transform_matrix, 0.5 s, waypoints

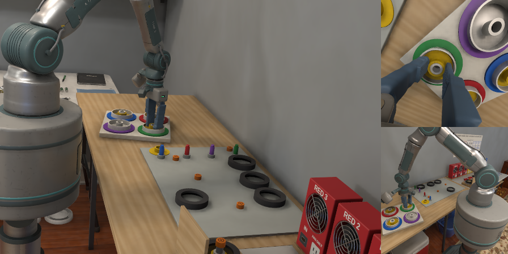R 460 346 46, 0 0 -100, -39 92 0, 35. Base. Camera 40 -1373 676, 30 89 -33, 95 -28 11
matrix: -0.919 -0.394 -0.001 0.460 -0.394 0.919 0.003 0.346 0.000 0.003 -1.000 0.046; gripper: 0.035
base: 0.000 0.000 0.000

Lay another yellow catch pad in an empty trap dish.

matrix: -0.916 -0.402 0.000 0.459 -0.402 0.916 0.001 0.349 0.000 0.001 -1.000 0.045; gripper: 0.050
